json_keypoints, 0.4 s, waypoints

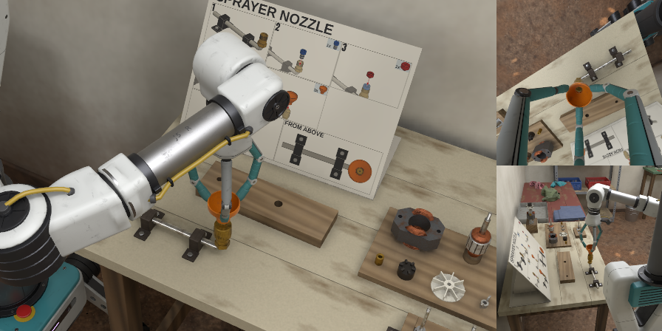R 542 19 146, 0 1 -100, -47 88 1, 46, tips 0 -29 198, 25 15 199, -25 15 198. Camera 890 -743 1123, -26 64 -73, 91 42 5
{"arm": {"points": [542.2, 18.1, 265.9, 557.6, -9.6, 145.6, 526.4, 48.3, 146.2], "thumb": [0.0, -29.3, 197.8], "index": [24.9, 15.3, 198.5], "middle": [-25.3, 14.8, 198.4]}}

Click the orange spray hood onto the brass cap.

{"arm": {"points": [542.7, 14.3, 258.8, 554.4, -5.4, 138.3, 530.1, 39.6, 139.4], "thumb": [0.0, -3.2, 189.8], "index": [-11.8, -6.7, 182.7], "middle": [11.5, -6.8, 184.0]}}
